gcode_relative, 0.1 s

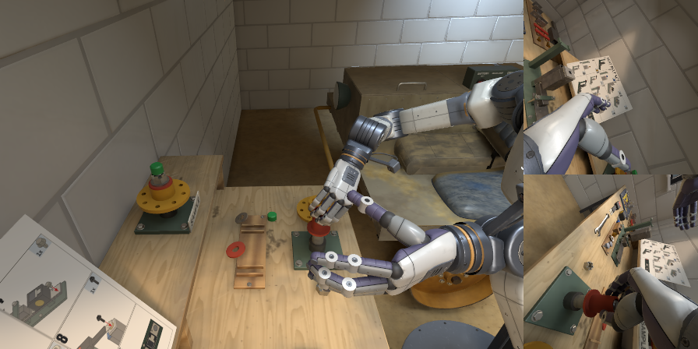R 530 -88 131, 53 -6 -84, 13 99 1, 27, tips 15 24 124, 21 65 125, 4 67 125, -13 61 122, -28 62 109. L 566 207 370, 86 -49 15, -51 -84 15, 96, tips 15 12 123, 21 -106 124, 4 -106 125, -13 -107 122, -28 -104 102. Base. Camera 647 511 658, 4 -83 -56, -100 -2 -4

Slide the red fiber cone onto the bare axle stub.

T1 G91 G1 X0.3 Y0.1 Z-11.9 A0.0 B0.0 C0.0 S12.6
